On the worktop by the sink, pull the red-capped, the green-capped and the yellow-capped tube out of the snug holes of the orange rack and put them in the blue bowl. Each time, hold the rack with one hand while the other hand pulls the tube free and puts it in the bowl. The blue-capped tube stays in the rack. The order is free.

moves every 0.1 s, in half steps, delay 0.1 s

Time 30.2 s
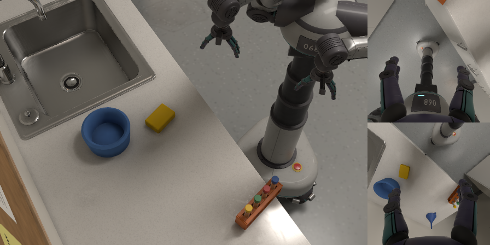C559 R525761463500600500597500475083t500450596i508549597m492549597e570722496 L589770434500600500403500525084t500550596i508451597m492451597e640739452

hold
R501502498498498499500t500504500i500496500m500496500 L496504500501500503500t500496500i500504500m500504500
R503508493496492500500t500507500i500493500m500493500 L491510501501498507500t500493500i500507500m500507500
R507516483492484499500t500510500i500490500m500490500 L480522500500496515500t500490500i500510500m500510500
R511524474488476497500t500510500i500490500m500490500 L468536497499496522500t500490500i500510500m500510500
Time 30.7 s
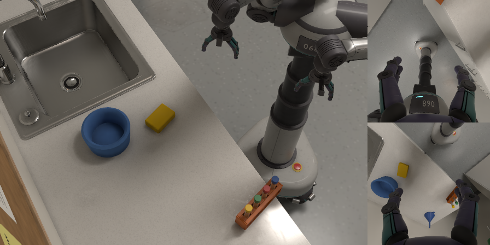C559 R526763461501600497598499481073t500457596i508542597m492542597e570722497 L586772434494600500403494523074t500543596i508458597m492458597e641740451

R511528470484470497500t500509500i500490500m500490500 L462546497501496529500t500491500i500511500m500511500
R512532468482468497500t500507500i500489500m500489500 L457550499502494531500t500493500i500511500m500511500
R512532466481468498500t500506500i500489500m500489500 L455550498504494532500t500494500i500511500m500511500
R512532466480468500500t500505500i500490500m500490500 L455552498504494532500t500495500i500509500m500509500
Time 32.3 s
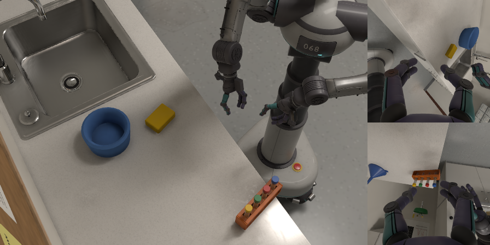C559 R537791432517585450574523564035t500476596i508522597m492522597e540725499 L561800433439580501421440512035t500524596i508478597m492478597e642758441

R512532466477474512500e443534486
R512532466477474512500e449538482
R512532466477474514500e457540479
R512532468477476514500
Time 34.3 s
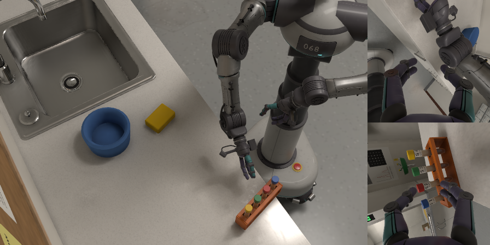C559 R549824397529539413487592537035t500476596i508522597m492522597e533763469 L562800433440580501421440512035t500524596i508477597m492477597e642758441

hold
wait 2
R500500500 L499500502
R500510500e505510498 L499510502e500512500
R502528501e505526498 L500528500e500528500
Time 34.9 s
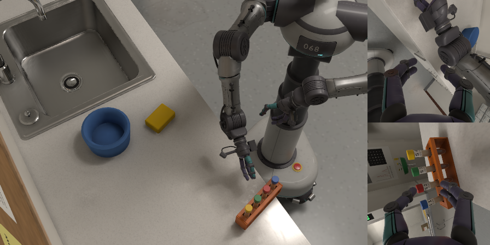C559 R549825397529539413487592537035t500476596i508522597m492522597e534764468 L561801433439580501421440512035t500524596i508477597m492477597e642759441

R502540501e503540499 L500542500e500540500
R502544501e501546498 L500544500e500544500
R500542500e500544500 L500540500e502544501
R500530500e499534502 L502530501e502534501
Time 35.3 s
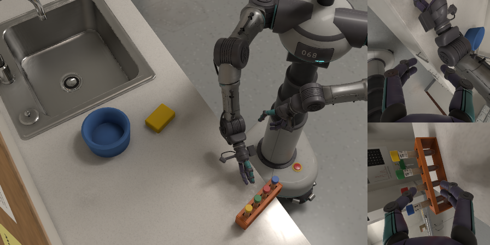C559 R549834397529539413487592537035t500476596i508522597m492522597e534773468 L561811433440580501421440512035t500524596i508477597m492477597e642768441

R500512500e499514502
Re500502500 L499502502
R499500502
L500502500
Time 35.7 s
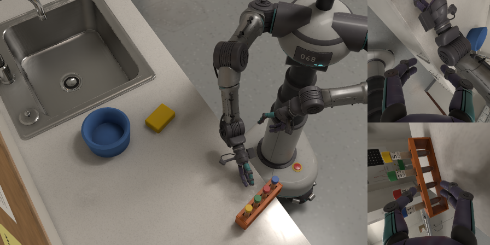C559 R549836397529539413487592537035t500476596i508522597m492522597e534775468 L561812433439580501421440512035t500524596i508477597m492477597e642770441

hold
R501500498t500501500i500498500m500498500
R506500485t500505500i500495500m500495500e515506491
R512502472e529512482
R517502461498500499500t500505500i500495500m500495500e537520479
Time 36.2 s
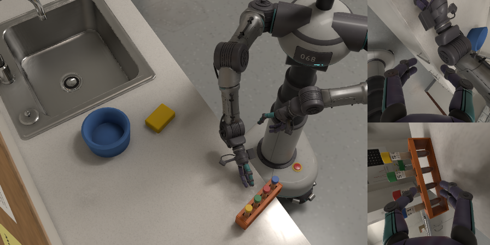C559 R550836395529539413487592537030t500479596i508520597m492520597e537776467 L561812433440580501421440512035t500524596i508477597m492477597e642770441

R517500455t500504500i500495500m500495500e537526481
R514500462t500504500i500495500m500495500e526526485
R510502476t500504500i500495500m500495500
R506500487t500504500i500495500m500495500
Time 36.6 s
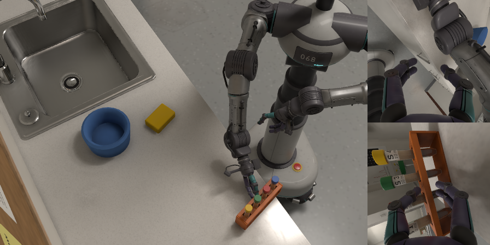C559 R553836386529539413488592537019t500484596i508514597m492514597e543781463 L561812433439580501421440512035t500524596i508477597m492477597e642770441

R502500496500498500500t500504500i500495500m500495500
R500500500t500504500i500495500m500495500
Rt500504500i500495500m500495500
Rt500499500i500495500m500495500
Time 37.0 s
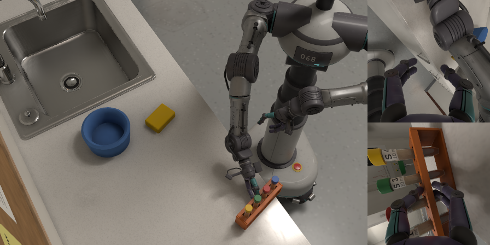C559 R553836385530539413487592536010t500488596i508509597m492509597e543782463 L561812433440580501421440512035t500524596i508477597m492477597e642770441

Rt500501500i500498500m500498500
Rt500511495i500492496m500492496
Rt500521489i500486492m500486492
Rt500526483i500481488m500481488
Rt500524485
R499500502i500481488m500481488
R493500510500496500500
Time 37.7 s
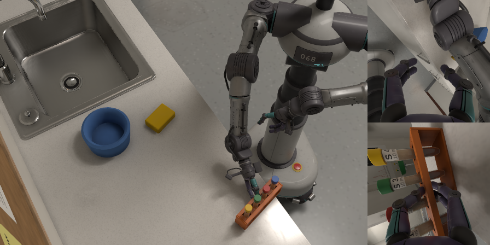C559 R553836385530538413487592536005t500490595i508506597m492506597e543782463 L561812433439580501421440512035t500524596i508477597m492477597e642770441

R484500522500492500500
R473500536500484500500
R465500550500476500500
R459500561500472500500
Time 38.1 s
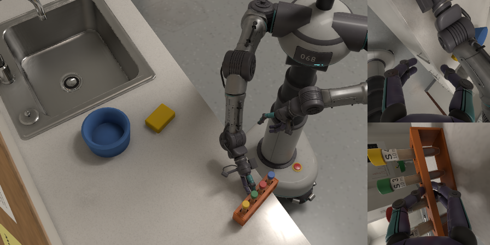C559 R549836391538538416484592535005t500490595i508506596m492506596e537779466 L561812433439580501421440512035t500524596i508477597m492477597e642770441

R455500564502472501500
R455500564502472501500
R455500564500470500500
R455500564500470500500
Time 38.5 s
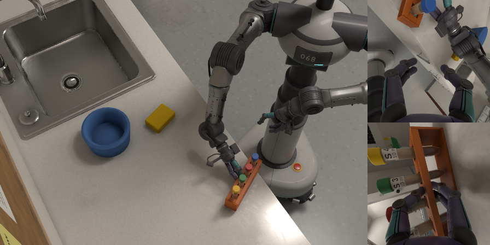C559 R540836405554539425477592531005t500490595i508506596m492506596e529777471 L561812433439580501421440512035t500524596i508477597m492477597e642770441

R455500564500470500500
R457500564500472500500
R456502562500472500500
R456502562500470500500
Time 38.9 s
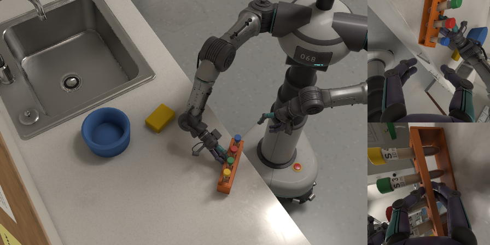C559 R530836419569538439471592525005t500490595i508506596m492506596e523779475 L561812433439580501421440512035t500524596i508477597m492477597e642770441

R457500560502472501500
R463500551501476503500
R473502538499482502500
R486502522500490500500
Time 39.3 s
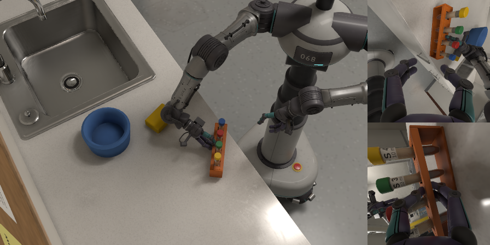C559 R522836431579539453467592520005t500490595i508506596m492506596e519783478 L561812433439580501421440512035t500524596i508477597m492477597e642770441

R494502508500496500500
hold
hold
R500500500500500500500
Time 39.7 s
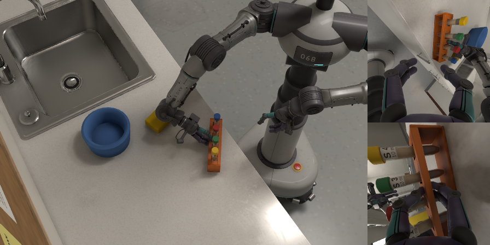C559 R521836433581538456466592518005t500490595i508506596m492506596e518783478 L561812433439580501421440512035t500524596i508477597m492477597e642770441

hold
hold
hold
R500500500500500500500
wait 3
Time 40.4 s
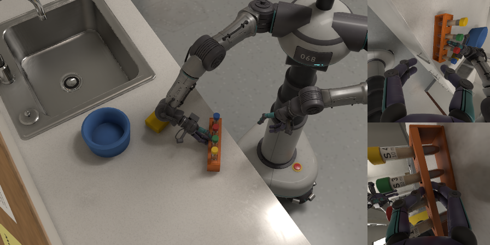C559 R521836433581538456467592519005t500490595i508506596m492506596e518783479 L561812433440580501421440512035t500524596i508477597m492477597e642770441

Rt500521488i500481489
Rt500511495i500490495m500490495
Rt500500499i500499500m500500501
Rt500499500i500501500m500501500
hold
Ri500501500m500501499
Rt500499500i500501500m500501500
Rt500495500i500506500m500506500
Rt500489500i500511500m500511500
Rt500488501i500512500m500512500
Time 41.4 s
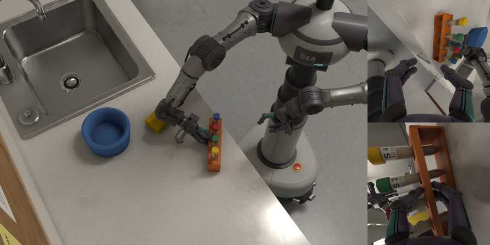C559 R521837433581538456467592519015t500485595i508511597m492511597e518783479 L561812433440580501421440512035t500524596i508477597m492477597e642770441

Rt500493501
Rt500498501
Rt500501500
R497498503
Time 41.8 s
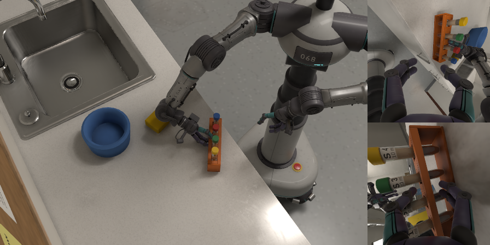C559 R521837433581538456467592519034t500476596i508521597m492521597e518783479 L561812433440580501421440512035t500524596i508477597m492477597e642770441

R489498504499500502500
R473498512t500501500
R455496524
R451480527
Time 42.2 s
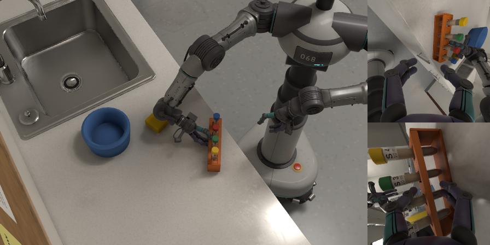C559 R516836435581539456466592518033t500477596i508521597m492521597e516786481 L561812433439580501421440512035t500524596i508477597m492477597e642770441

R462454523
R476428516
R485408509
R494408504501500503500
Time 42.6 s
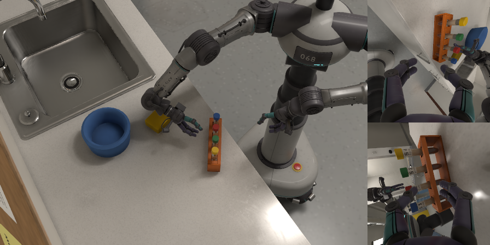C559 R509825439581539456466592518032t500478596i508521597m492521597e514777484 L561812433439580501421440512035t500524596i508477597m492477597e642770441

R498418504501498507500
R504446502504496515500
R512476498509494524500
R517494496513492532500
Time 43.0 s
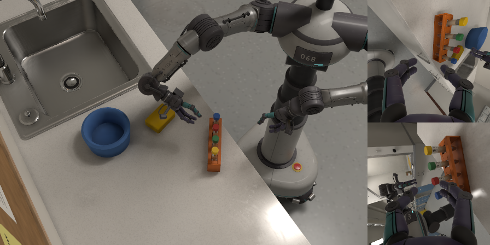C559 R509810440578547459458588520032t500478596i508521597m492521597e518766485 L561812433440580501421440512035t500524596i508477597m492477597e642770441

R519500495512492533500
R521502496512492533500 L499502502501500503500
R519502497512492533500 L496506500500500504500
R519502497512492533500 L483518499502498512500
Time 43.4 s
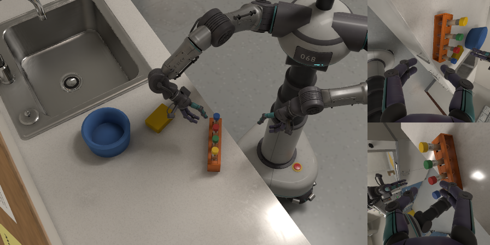C559 R513811439566568468437573524032t500478596i508521597m492521597e527758482 L561813433439579502422439511035t500524596i508477597m492477597e642771441

R519502497512492533500 L468536497503498523500
R519502497512490533500 L457550499506496531500
R519502497512490533500 L452556499507496534500
R519502497512492533500 L451558498507496535500
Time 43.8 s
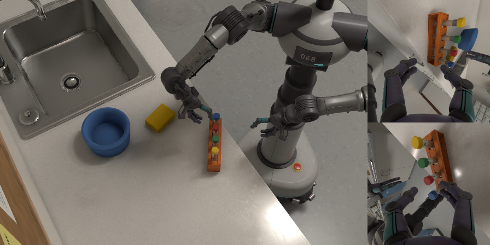C559 R516812438549585479419553525032t500478596i508521597m492521597e538753478 L554821432426567502433426508035t500524596i508477597m492477597e638781439

R520502498512492533500 L449560498506496537500
R520504498512492533500 L452554499507496535500
R521504496512492533500 L460544498505496528500
R521502496512492533500 L475530498504498517500
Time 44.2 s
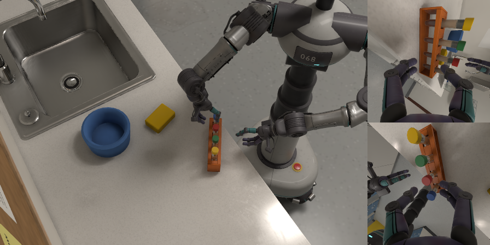C559 R520813438527596489407529523032t500478596i508521597m492521597e550751475 L543833432411545503455411502035t500524596i508477597m492477597e633801441

R519502497512492533500 L489514500501498507500
R516502498510492528500
R514502497508494523500
R510502498506496516500
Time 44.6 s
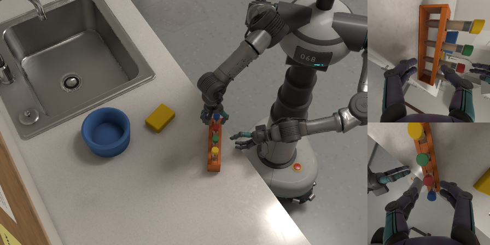C559 R524813437505600497402505519032t500478596i508521597m492521597e562752473 L540835432409541502459409501035t500524596i508477597m492477597e632805442

hold
R502500501
hold
hold
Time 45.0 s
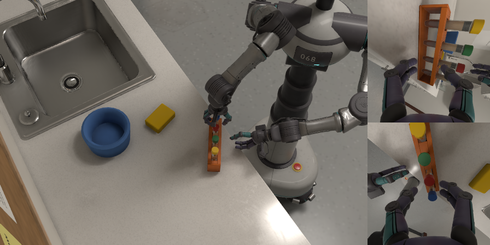C559 R525814437500600500402500518032t500478596i508521597m492521597e563752473 L540835432409541502459409501035t500524596i508477597m492477597e632805442

L498500499
L487500499500502500500t500496500i500504500m500504500
L474500500500506500500t500495500i500505500m500505500
L461502501500506500500t500495500i500505500m500505500
L454504502500506500500t500495500i500505500m500505500
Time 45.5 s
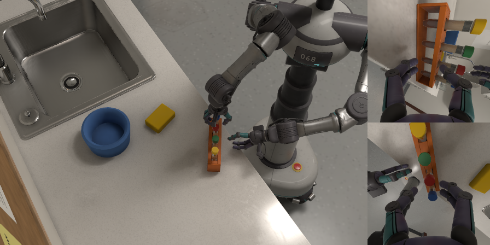C559 R525814437500600500402500518032t500478596i508521597m492521597e563752473 L537836432409541505459409502029t500520596i508481597m492481597e627809446

L457504503t500495500i500505500m500505500
L466502503t500495500i500505500m500505500
L480500502t500495500i500505500m500505500
L490500502t500495500i500505500m500505500
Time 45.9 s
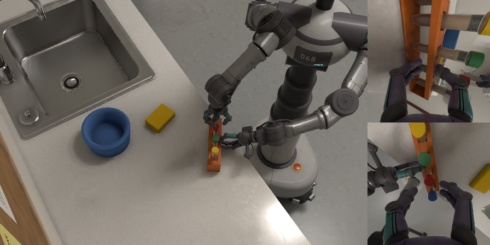C559 R525814437500600500402500518032t500478596i508521597m492521597e563752473 L528836432409541507459409503017t500514596i508486597m492486597e617810452

Lt500495500i500505500m500505500
Lt500501500i500505500m500505500
Lt500501500i500505500m500505500
Li500506500m500506500
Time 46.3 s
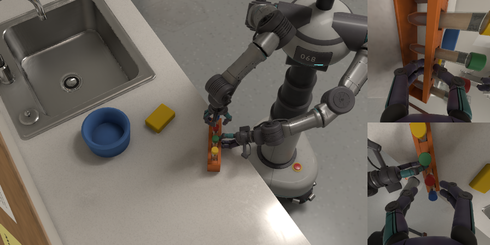C559 R525814437500600500402500518032t500478596i508521597m492521597e563752473 L528836432409541507459409503010t500513596i508492597m492492597e617810452

Lt500498499i500503499m500503499
Lt500487495i500508496m500508496
Lt500477487i500515491m500515491
Lt500473482i500520487m500520487
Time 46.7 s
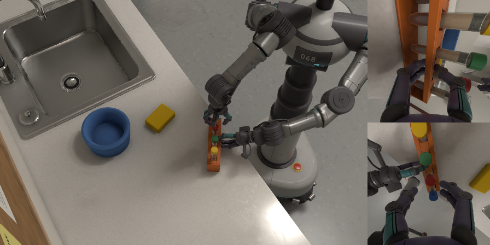C559 R525814437500600500402500518032t500478596i508521597m492521597e563752473 L527836432409541507459409503006t500510595i508494597m492494597e617810452

R500502500t500502500i500498500m500498500 L500500500t500475483i500521487m500521487
R497510501500504500500t500505500i500495500m500495500 Lt500476484
R497520501500506500500t500505500i500495500m500495500 L500500500
R497530501500506500500t500505500i500495500m500495500 Lt500477485
R497534501500504500500t500505500i500495500m500495500
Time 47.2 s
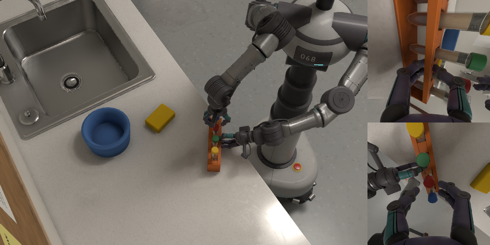C559 R524817437500600500402500521024t500482596i508517597m492517597e563754471 L527836432409541507460409503005t500510595i508494597m492494597e616810452

R500528500t500505500i500495500m500495500
R500520500500502500500t500505500i500495500m500495500
Ri500495500m500495500
Rt500506498i500496499m500496499
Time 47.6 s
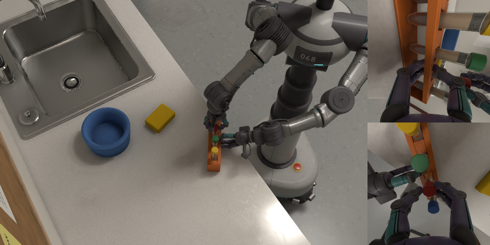C559 R524822437500600500403500523015t500486597i508513597m492513597e562756470 L527836432409541506460409503005t500510595i508494597m492494597e616810452

Rt500516492i500489495m500489495
R500502500t500524485i500482491m500482491
Rt500525484i500480490m500480490
Ri500480490m500480490
